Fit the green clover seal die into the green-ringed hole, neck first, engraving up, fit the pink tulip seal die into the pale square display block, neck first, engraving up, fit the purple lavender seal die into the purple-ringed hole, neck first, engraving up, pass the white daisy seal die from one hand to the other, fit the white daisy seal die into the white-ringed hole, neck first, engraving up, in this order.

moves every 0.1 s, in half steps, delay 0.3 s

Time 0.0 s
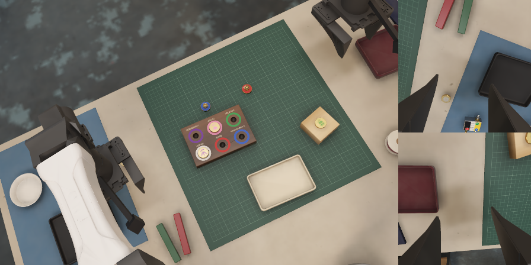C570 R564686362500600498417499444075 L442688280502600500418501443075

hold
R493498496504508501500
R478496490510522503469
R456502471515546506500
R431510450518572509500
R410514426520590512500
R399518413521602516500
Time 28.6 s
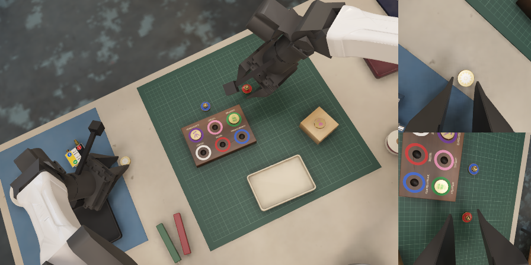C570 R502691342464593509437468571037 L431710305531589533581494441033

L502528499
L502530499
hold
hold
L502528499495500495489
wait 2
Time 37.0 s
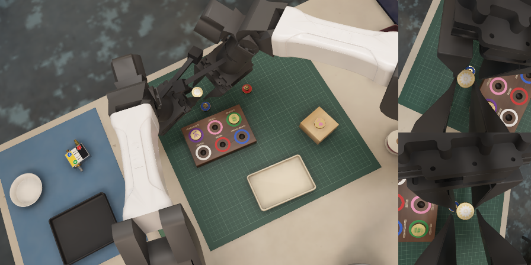C570 R478690342463593506438470572024 L477688340527587540562516423024

hold
hold
hold
L499502504502500501520
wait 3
R504506499 L481504501501496502500
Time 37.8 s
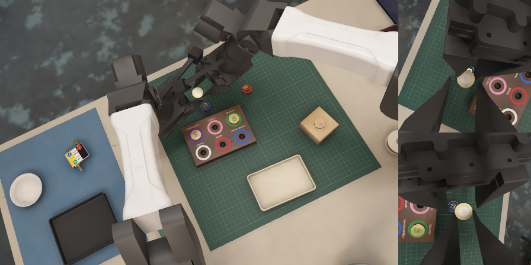C570 R478690342463593506438470572024 L477688340528587540562516423044

R504506499499500498500 L453508498498490506500
R507520481496496493500 L417512492497482512500
R512544449487486486500 L378516485496472515500
R516564411481476478500 L361514471493470519500
R520578373474464474500 L370508450490476520500
R521590340470456471500 L398504427487490519500
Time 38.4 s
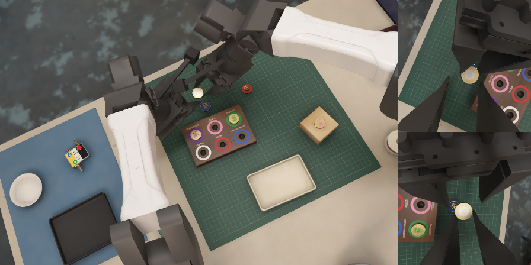C570 R478690341463593506437471572024 L471689339524588541565517426044

R524592326469452469500 L430502398483506518500
R528586342471456469500 L453496369478518519531
R528578375476466473500 L461486346474526518500
R522566419 L464480335474528518500
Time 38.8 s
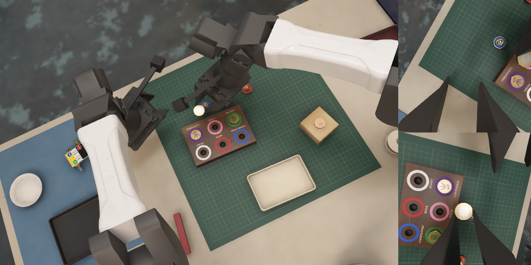C570 R479696326471595494425481564024 L453691333514591539572518433044

R513552460491492487500 L463478330473528515500
R503536488496498493500 L470482326472528513500
R498522501499502498500 L482484323470530511500
R494510507500502500500 L492484330471528507500
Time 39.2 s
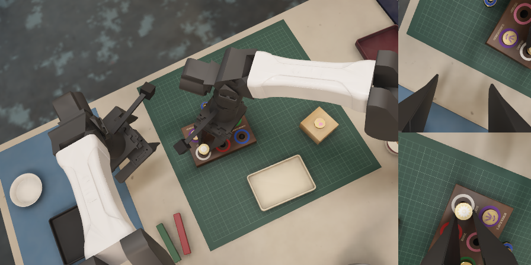C570 R481704311481597484416492554024 L447690314510595529565516425075

R492496506501502502500 L501484343474526503500
R490490506501502504500 L506484371479520502500
R490488506 L507486405485514500500
L506492441492508500500
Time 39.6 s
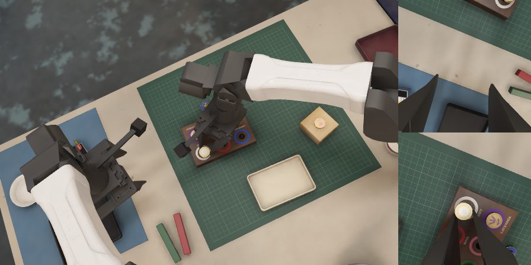C570 R481704311481597484417492555024 L443688293509598517558509419075

L502496476498502499500
L499498496501500498500
hold
hold
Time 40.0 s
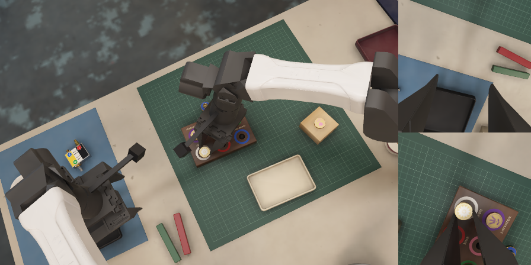C570 R481704311481597484417492555024 L443687283510599512554504416075

R487476503496512505500
R483464502492520506500
R481460501490526506500
R482466504491528504500
R489496503494518500500
R495528505495508495500
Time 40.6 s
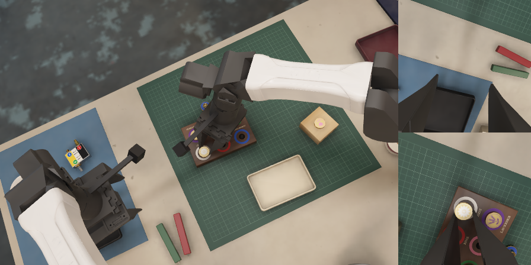C570 R480704312481597484418493557024 L443687283510599512555504416075

R499538504498502493500
R501542502498500493500
R501544502498500493500
R501538502498500493500
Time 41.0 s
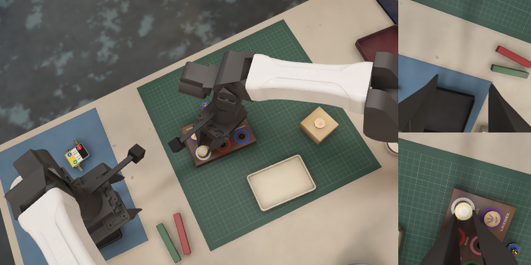C570 R480704312481597484423495563024 L443687283510599512555504416075

R501540502
R501544502498500491500
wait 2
R503544503
hold
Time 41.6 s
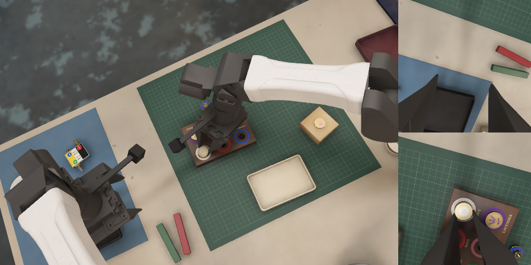C570 R480706312482597483423497563024 L443687283510599512555504416075

R503544503498500493512
hold
hold
hold
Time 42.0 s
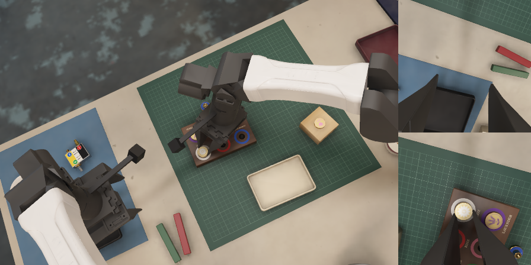C570 R480706312482597483423497563028 L443687283510599512555504416075

R506538502
R501500504500500500500
R494462507502500507500
R492442506503500511500
R496428507505500514539
R512422518509492511500
R538418529514484508500
R571412544519468505500
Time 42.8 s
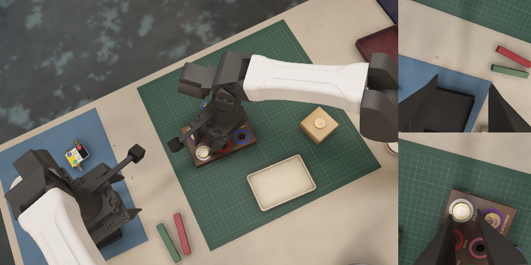C570 R479705312481597483423496564038 L443687283510599512555504416075

R602410559524456504500
R629414566527450499500
R644424566526446497500
R647430554524446494500
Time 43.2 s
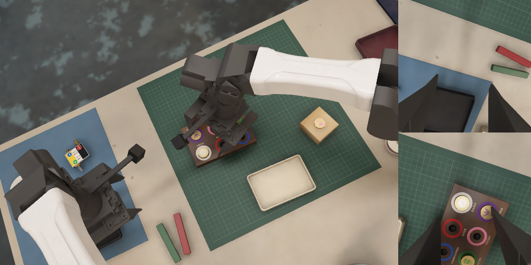C570 R483696316478597486418490556075 L443687283510599512555504416075

R642438543522450494500
R619448528
R589458516512474495500
R548474507506488500500
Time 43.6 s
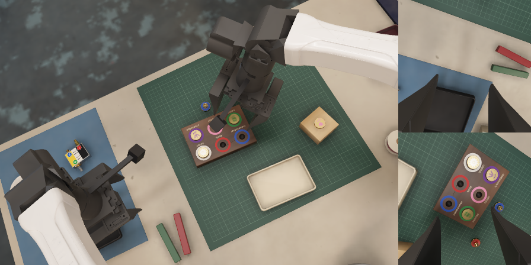C570 R501687325481598492409485538075 L443687283510599512555504416075

R515490500502496501500
R503498497
hold
hold
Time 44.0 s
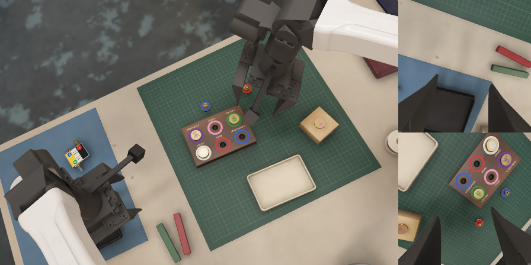C570 R509683327482598494406484529075 L443687283510599512555504416075

R500498500499502502500
hold
hold
hold
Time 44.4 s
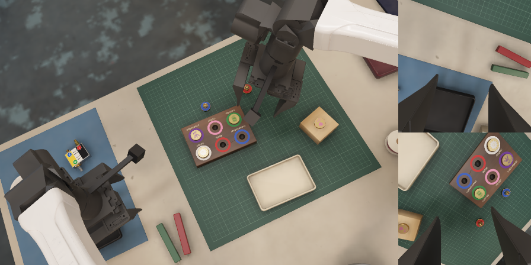C570 R509683327482598494406485529075 L443687283510599512555504416075

hold
hold
hold
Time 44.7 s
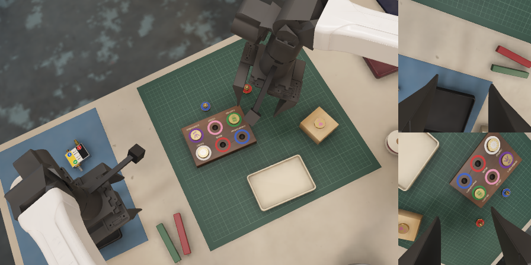C570 R509683327482598494406485529075 L443687283510599512555504416075

hold
hold
hold
hold
hold
hold
hold
hold
hold
hold
hold
hold
hold
hold
hold
hold
hold
hold
hold
hold
hold
hold
hold
hold
L500498500
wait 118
done
